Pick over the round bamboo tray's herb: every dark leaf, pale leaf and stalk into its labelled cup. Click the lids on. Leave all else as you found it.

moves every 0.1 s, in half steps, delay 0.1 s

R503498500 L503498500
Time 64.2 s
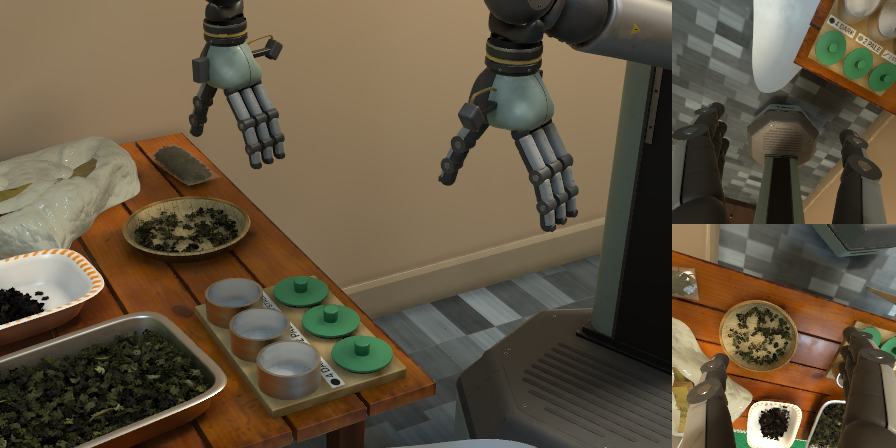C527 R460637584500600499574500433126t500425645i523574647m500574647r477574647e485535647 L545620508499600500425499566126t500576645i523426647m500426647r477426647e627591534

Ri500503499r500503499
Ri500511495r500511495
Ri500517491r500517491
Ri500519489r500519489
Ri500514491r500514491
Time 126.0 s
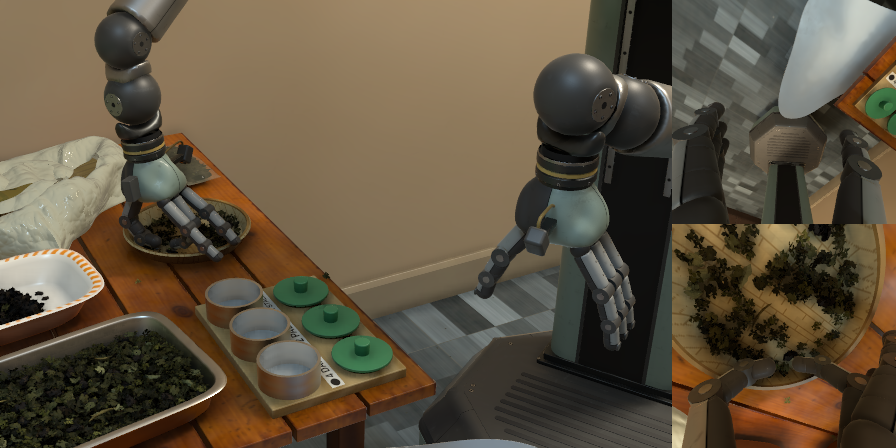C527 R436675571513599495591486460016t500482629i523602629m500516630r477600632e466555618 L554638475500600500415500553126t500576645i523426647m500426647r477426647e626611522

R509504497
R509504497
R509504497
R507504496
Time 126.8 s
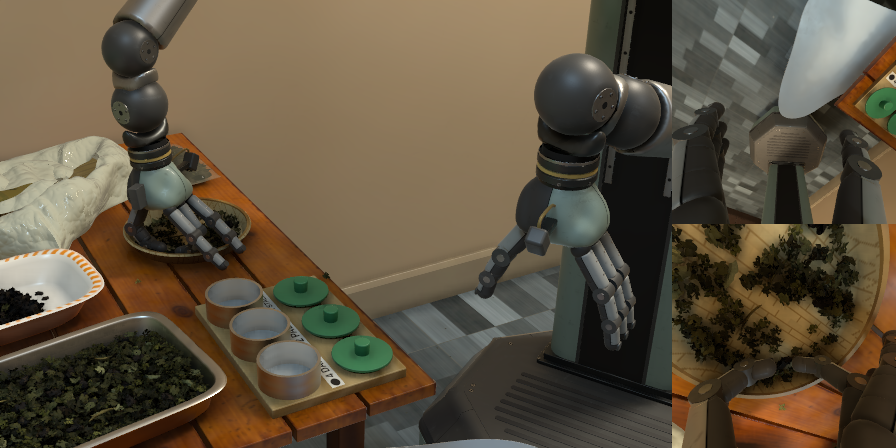C527 R438677570512599495591487460016t500483628i523602629m500516630r477600632e466557618 L554638475500600500415500553126t500576645i523426647m500426647r477426647e626611522

Rt500500502
Rt500499502
hold
Rt500499502
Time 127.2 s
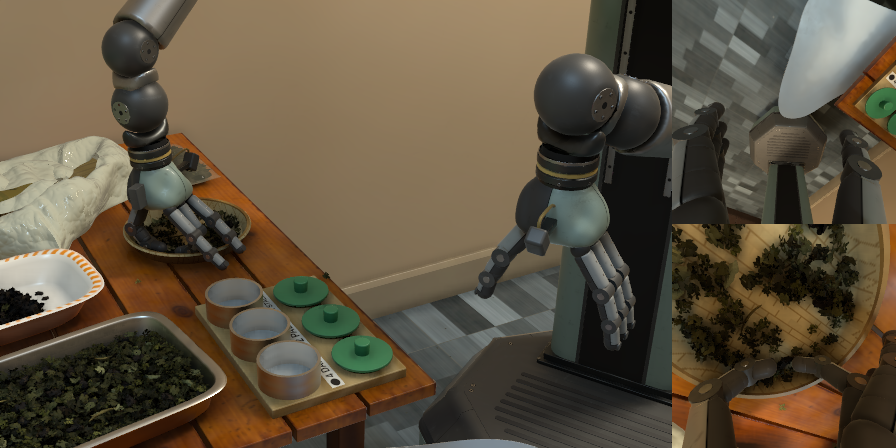C527 R438677570512599495591487460015t500483628i523603629m500516630r477600632e466557618 L554638475500600500415500553126t500576645i523426647m500426647r477426647e626611522

Rt500499503
hold
hold
Rt500498503
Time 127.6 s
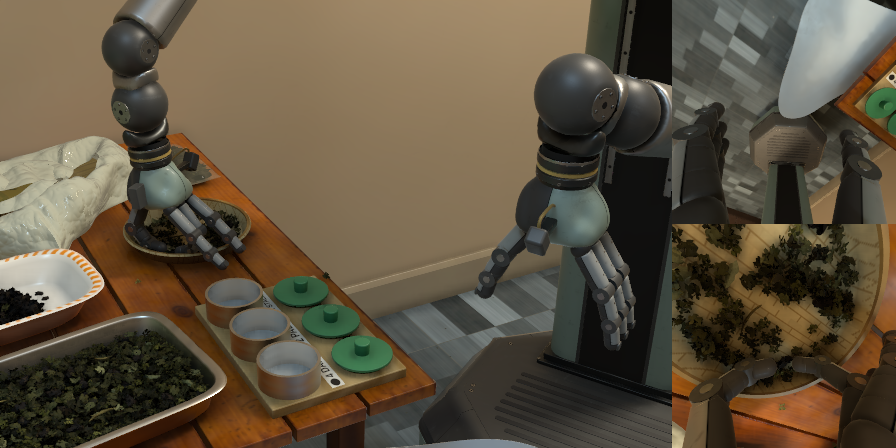C527 R438677570512599495591487460015t500483628i523603629m500516630r477600632e466557618 L554637475500600500415500553126t500576645i523426647m500426647r477426647e626611522

hold
hold
hold
hold
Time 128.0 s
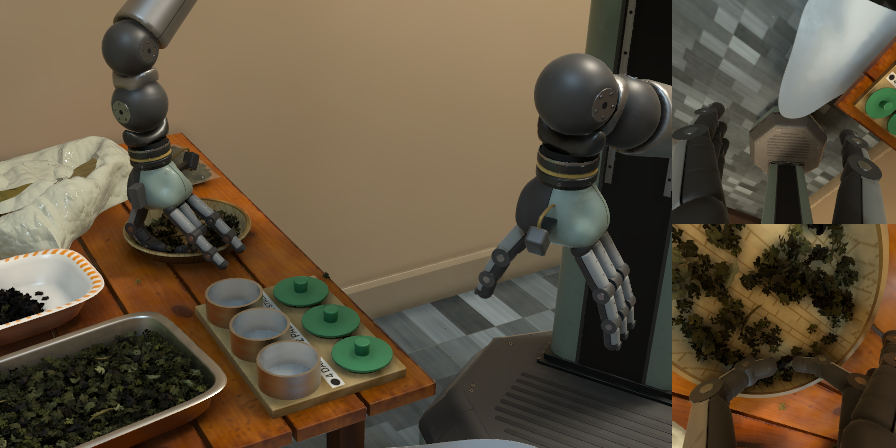C527 R438677570512599495591487460015t500483629i523603629m500516630r477600632e466556618 L554638475500600500415500553126t500576645i523426647m500426647r477426647e626611522

Rt500497503
hold
hold
hold
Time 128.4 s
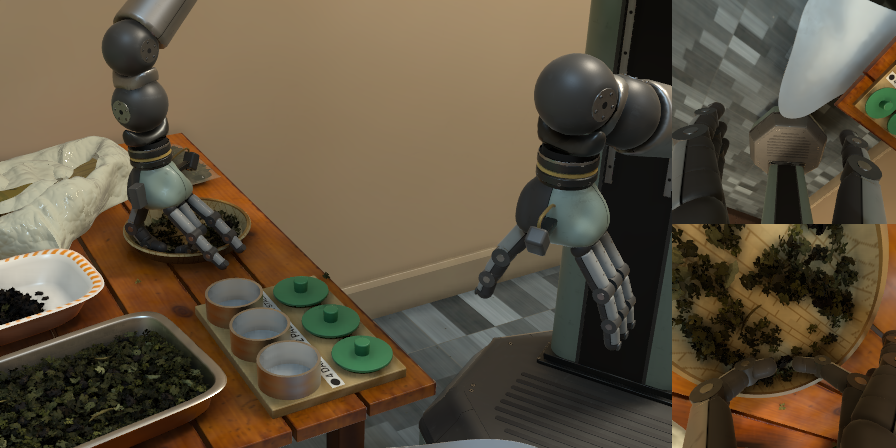C527 R438677570512599495591487460015t500483629i523603629m500516630r477600632e466556618 L554637475500600500415500553126t500576645i523426647m500426647r477426647e626611522

hold
hold
Rt500497503
hold
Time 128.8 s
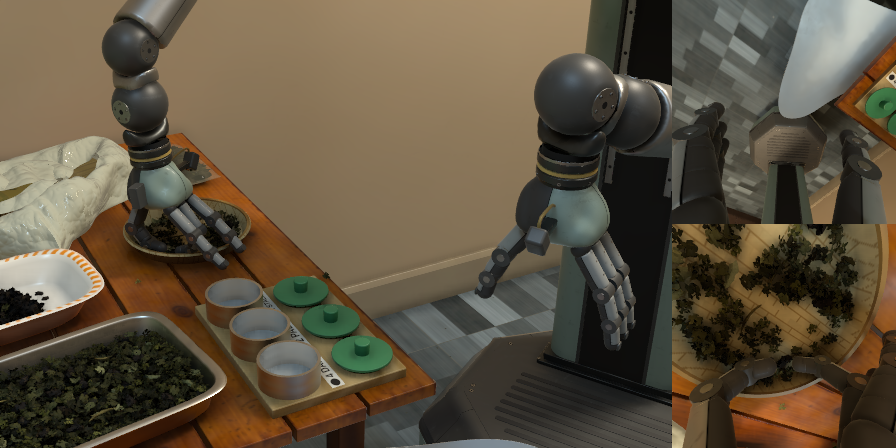C527 R438677570512599495591487460016t500483629i523603629m500516630r477600632e466556618 L554637475500600500415500553126t500576645i523426647m500426647r477426647e626611522

Rt500496503
hold
hold
hold
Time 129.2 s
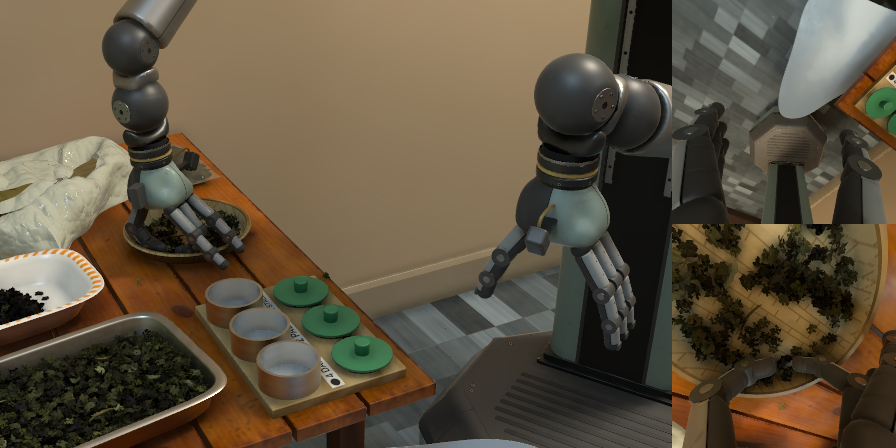C527 R438677570512599495591487460016t500482629i523603629m500516630r477600632e466556618 L554637475500600500415500553126t500576645i523426647m500426647r477426647e626611522

hold
hold
hold
hold
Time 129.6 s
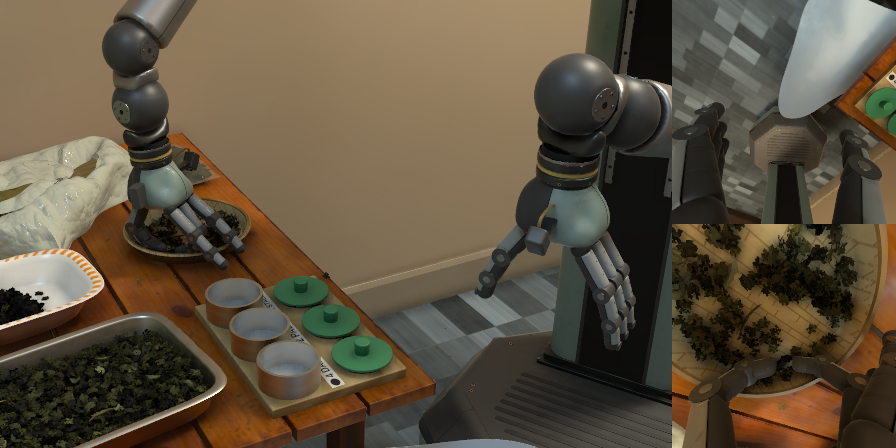C527 R438677570512599495591487460016t500482629i523603629m500516630r477600632e466556618 L554637475500600500415500553126t500576645i523426647m500426647r477426647e626611522

hold
hold
hold
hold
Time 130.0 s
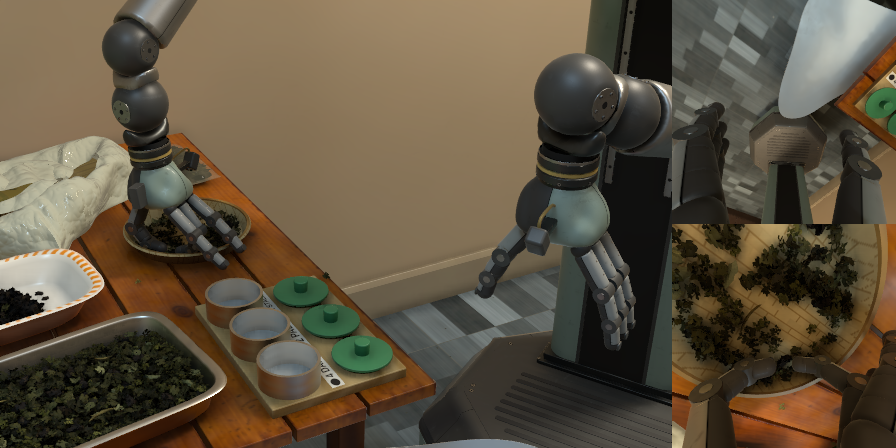C527 R438677570512599495591487460016t500482629i523603629m500516630r477600632e466556618 L554637475500600500415500553126t500576645i523426647m500426647r477426647e626611522

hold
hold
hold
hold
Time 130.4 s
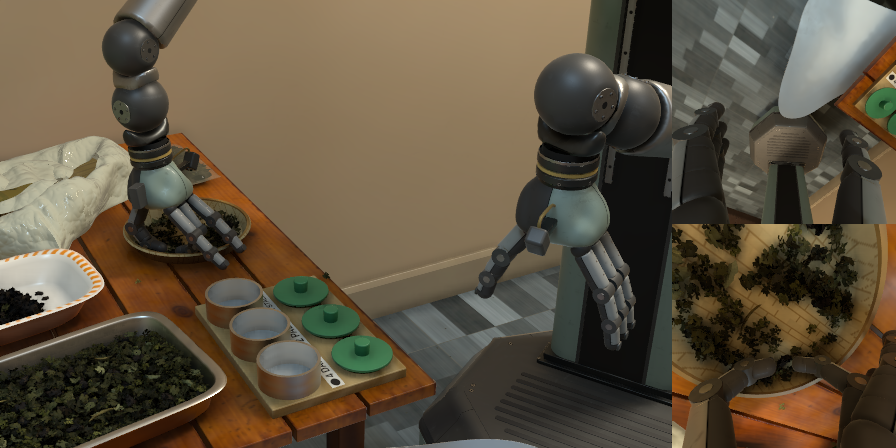C527 R438677570512599495591487460016t500482629i523603629m500516630r477600632e466556618 L554637475500600500415500553126t500576645i523426647m500426647r477426647e626611522

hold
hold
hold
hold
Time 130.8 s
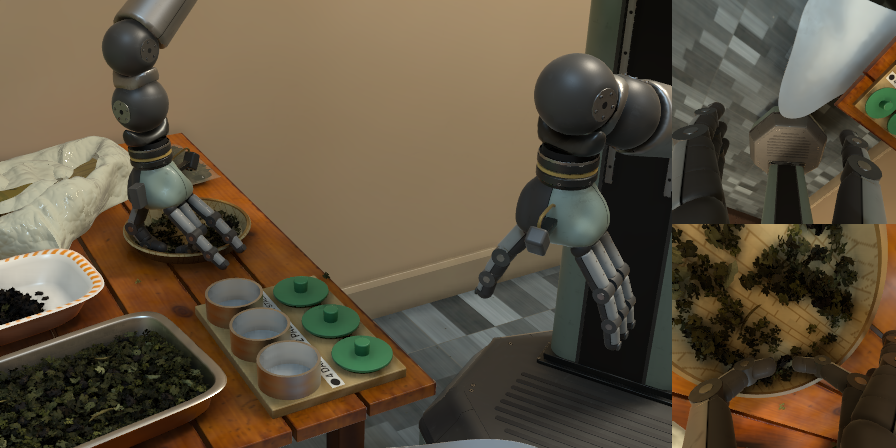C527 R438677570512599495591487460016t500482629i523603629m500516630r477600632e466556618 L554637475500600500415500553126t500576645i523426647m500426647r477426647e626611522

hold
R503500500499514499500t500502501m500497500r500503497
R503498500499524499500t500504500m500495500
R503502500499518499500t500505500
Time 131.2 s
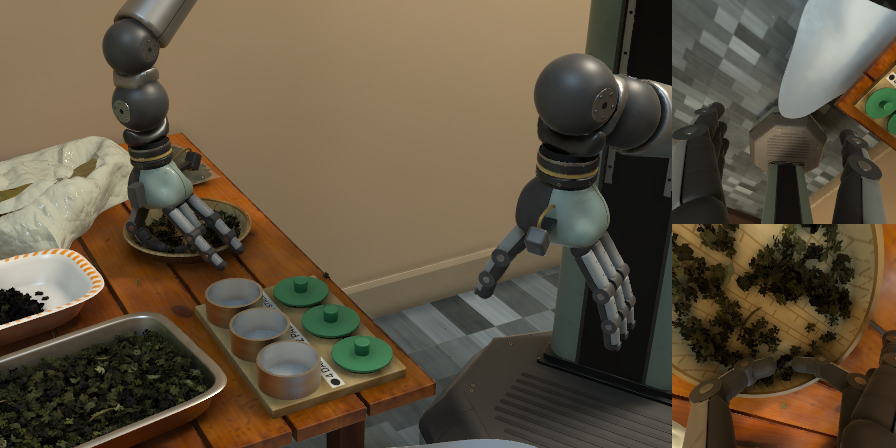C527 R438677570512599494588487454014t500483629i523603629m500515630r477599632e466556618 L554638475500600500415500553126t500576645i523426647m500426647r477426647e626611522

R503504500500508500500t500500499m500500501
R503504500t500501499i500498502m500497498r500503498
Rt500502499i500496504m500495497r500499500
Ri500494505m500495497r500496503
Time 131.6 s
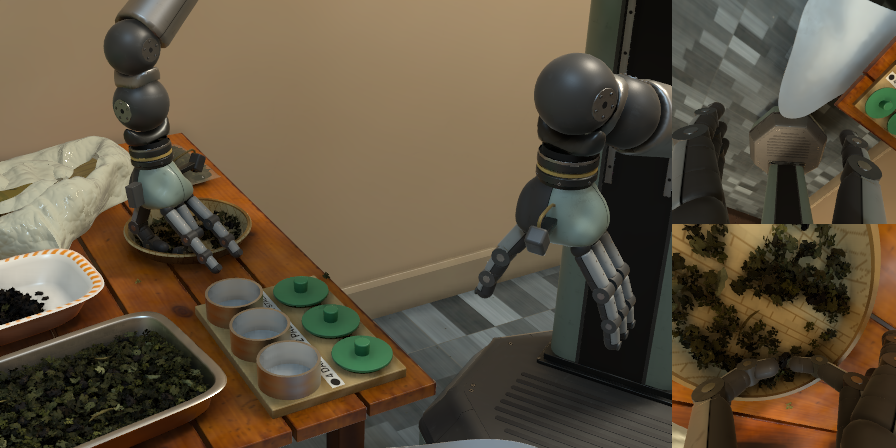C527 R438677570511599493585487449010t500485628i523602629m500513631r477600632e466556619 L554637475500600500415500553126t500576645i523426647m500426647r477426647e626611522

Ri500494505r500494505
R504502499i500494505r500494505
Ri500494505r500493505
Ri500493505r500496503
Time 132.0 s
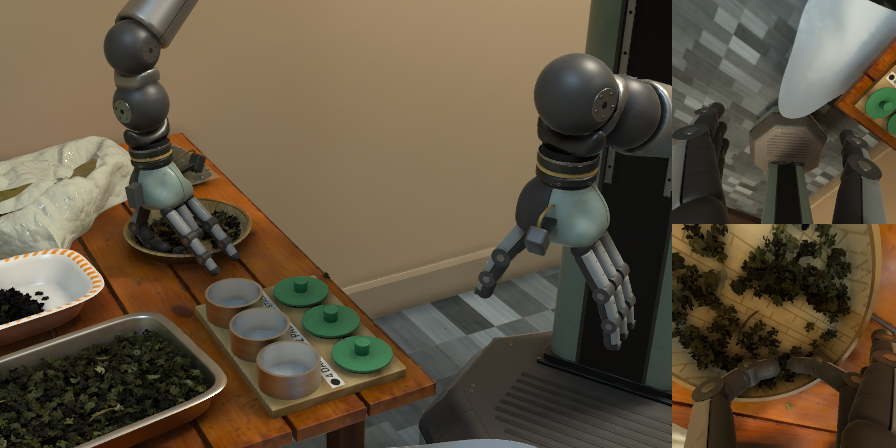C527 R438678570511599493585487449009t500486628i523596635m500513630r477594637e466557619 L554637475500600500415500553126t500576645i523426647m500426647r477426647e626611522

R503502500
Ri500498501r500497502
R503500500i500497502r500499500
R503494500
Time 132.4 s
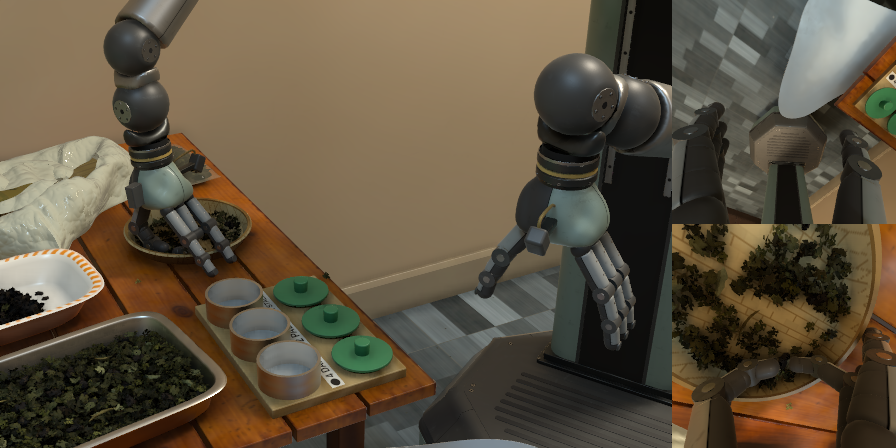C527 R438678570511599493585486449009t500486627i523590639m500513630r477590639e466557619 L554637475500600500415500553126t500576645i523426647m500426647r477426647e626611522

R503486500i500496502r500499500
R503474500t500502500i500498501m500497499r500496502
R503462500500500500500m500498500r500494503
R501446501t500501501i500517488m500500502r500514489
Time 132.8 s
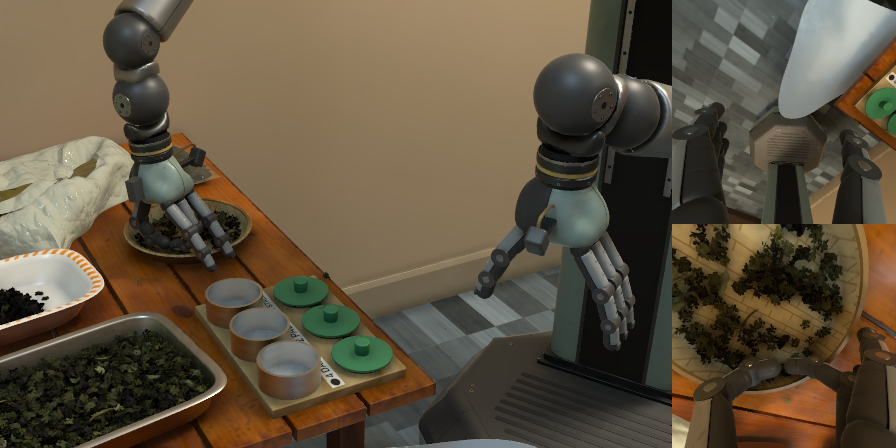C527 R438674570512599493585486449003t500487628i523586641m500508628r477587640e466555620 L554637475500600500415500553126t500576645i523426647m500426647r477426647e626611522

R501440501t500504501m500498502
R501460501m500497502
R503484500t500504501m500496501r500507495
Rt500504500
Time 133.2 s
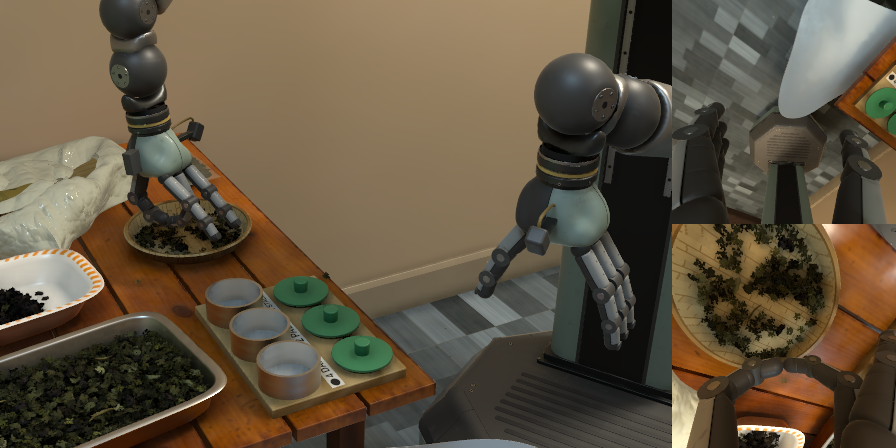C527 R438665570512599493585486449000t500490629i523601630m500506630r477601630e466549624 L554637475500600500415500553126t500576645i523426647m500426647r477426647e626611522

Rt500502499i500499500m500497498r500499501
Rt500502498i500496503m500496497r500495504
Ri500494505r500495504
Rm500496498r500494505
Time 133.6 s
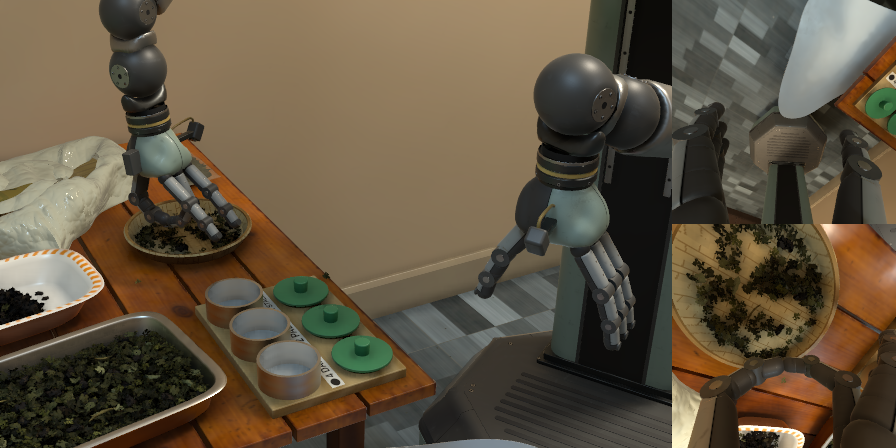C527 R438665570512599493585486449000t500491629i523600631m500506630r477600631e466549624 L554637475500600500415500553126t500576645i523426647m500426647r477426647e626611522

Rt500502499i500495504r500494504
Ri500494504r500494505
Rr500495503
Ri500496502r500497502
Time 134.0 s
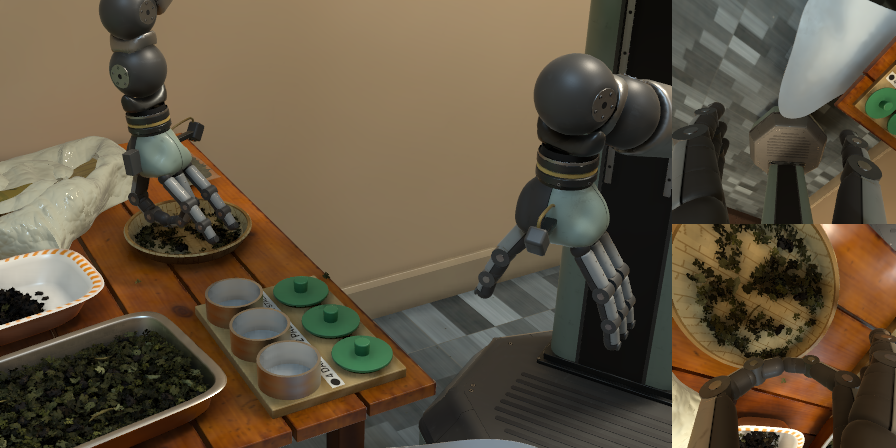C527 R438665570512599493585486449000t500491629i523594636m500505630r477594636e466549624 L554637475500600500415500553126t500576645i523426647m500426647r477426647e626611522

Rm500497498
Ri500499501
Rt500501499
hold
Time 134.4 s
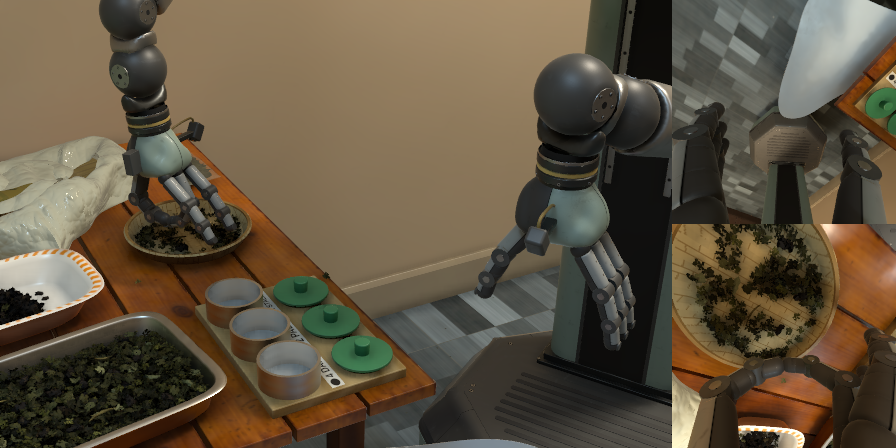C527 R438665570512599493585486449000t500491629i523591638m500505630r477591638e466549624 L554638475500600500415500553126t500576645i523426647m500426647r477426647e626611522

Rm500498499
hold
hold
hold
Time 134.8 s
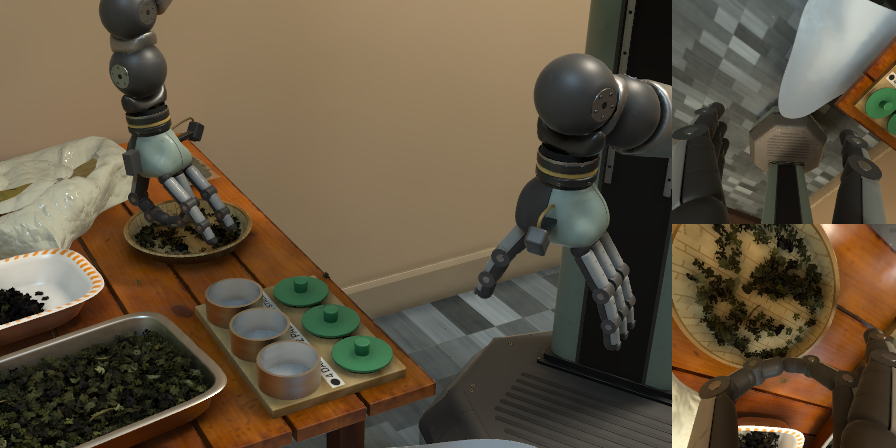C527 R438665570512599493585486449000t500491629i523591638m500505630r477591638e466549624 L554638475500600500415500553126t500576645i523426647m500426647r477426647e626611522

hold
hold
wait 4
Rt500501499
hold
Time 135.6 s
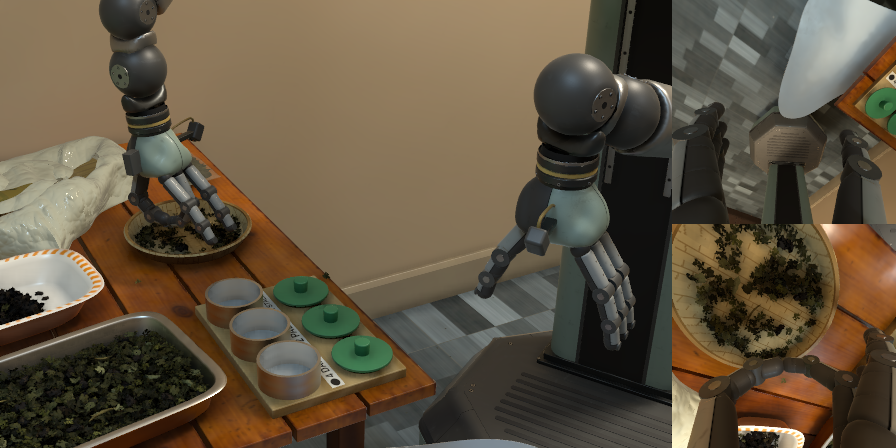C527 R438665570512599493585486449000t500491629i523591638m500505630r477591638e466549624 L554638475500600500415500553126t500576645i523426647m500426647r477426647e626611522

hold
hold
hold
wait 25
R503496503501504501500
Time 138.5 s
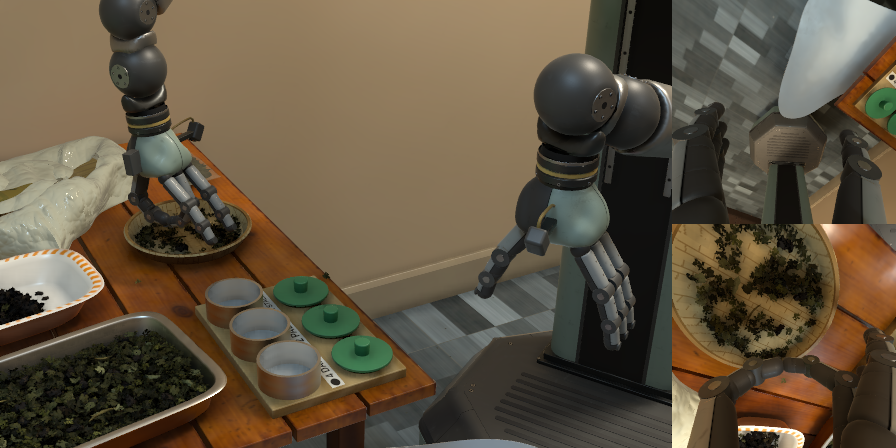C527 R438665570512599493585486449000t500491629i523591638m500505630r477591638e466549624 L554638475500600500415500553126t500576645i523426647m500426647r477426647e626611522

R510498507503518506500t500500499i500501499m500500499r500501499
R515498513507534510500t500496500i500506496m500504500r500506496
R517498514508540511500t500493500i500510492m500509500r500509493
R515498513507536510500t500492501i500510492m500509501r500509493
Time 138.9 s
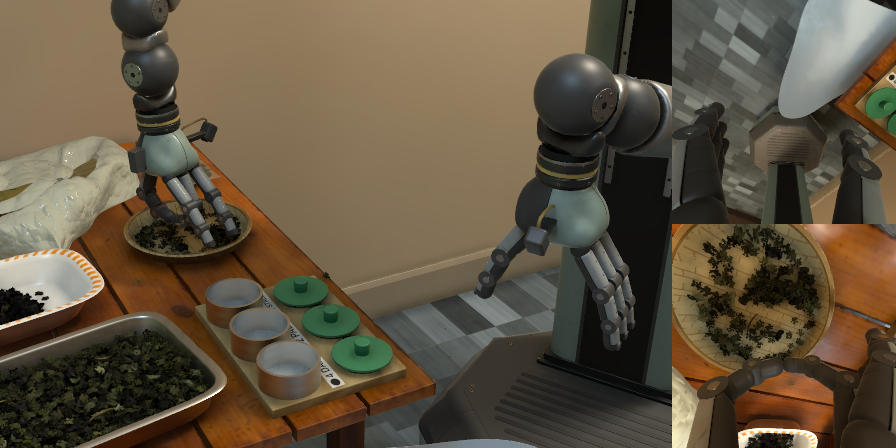C527 R440665572506600495576492435000t500489628i523594636m500507630r477594636e466548627 L554637475500600500415500553126t500576645i523426647m500426647r477426647e626611522

R508498509506524506500t500494500i500507494r500507494
Rt500497500m500503500
hold
R503498500
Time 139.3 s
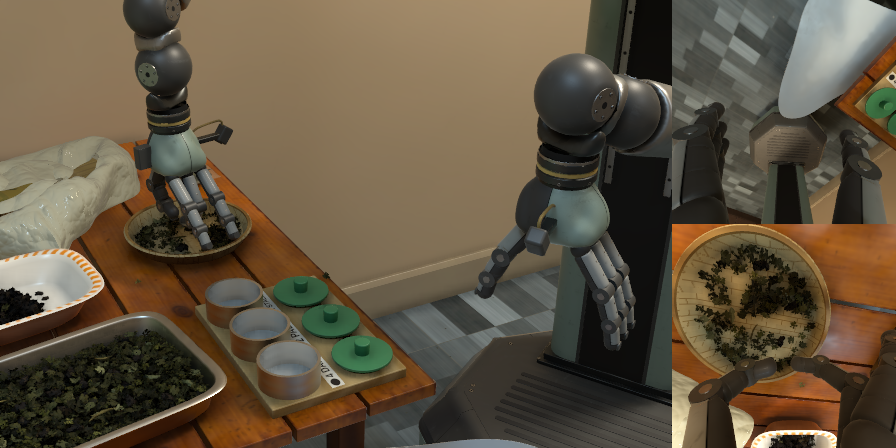C527 R441665574502600498566497425014t500483628i523602629m500515631r477602629e466547628 L554638475500600500415500553126t500576645i523426647m500426647r477426647e626611522

Rt500501501
hold
R503498500t500501500
hold
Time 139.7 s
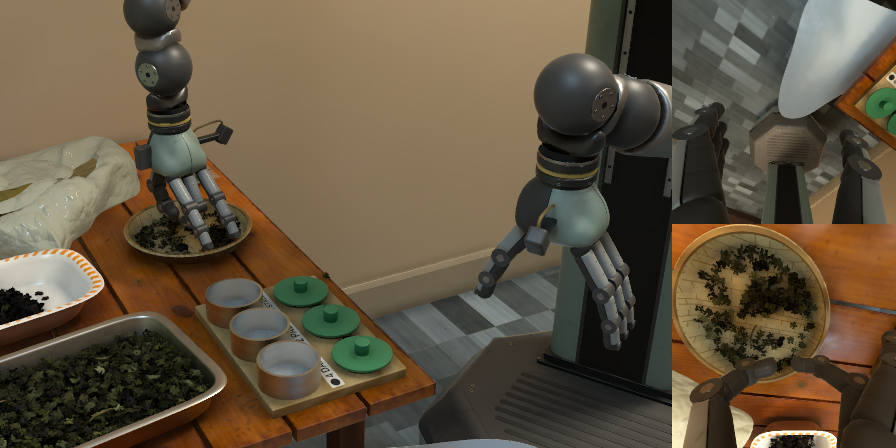C527 R441665574502600498566497425014t500484629i523602629m500515630r477602629e466547628 L554637475500600500415500553126t500576645i523426647m500426647r477426647e626611522

hold
R503496500
hold
hold
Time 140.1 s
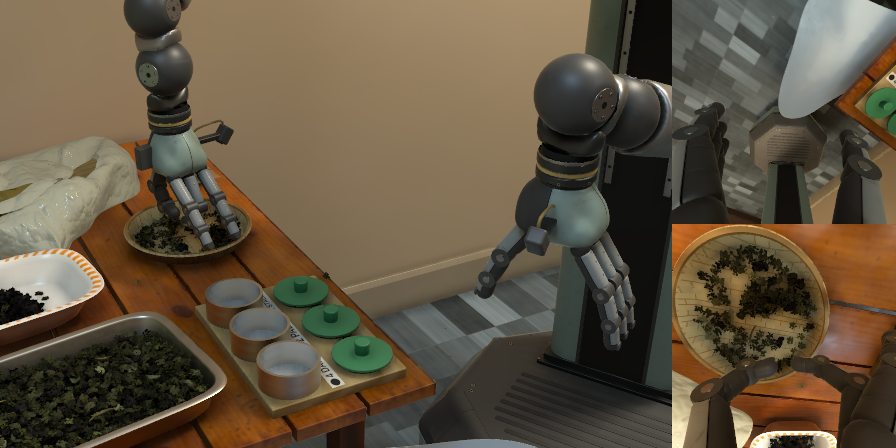C527 R442665573502600498566497425013t500484629i523602629m500515630r477602629e466547628 L554638475500600500415500553126t500576645i523426647m500426647r477426647e626611522

hold
hold
hold
hold
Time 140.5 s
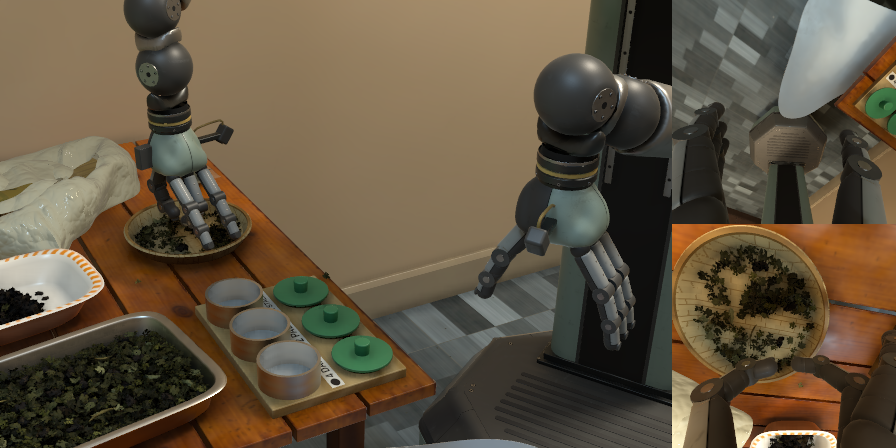C527 R442665573502600498566497425013t500484629i523602629m500515630r477602629e466547628 L554638475500600500415500553126t500576645i523426647m500426647r477426647e626611522

hold
R504504501497512500500
R506508503494526497500t500502499i500499501m500496498r500499502
R508516506493536496500t500501500i500501500m500499500r500501500
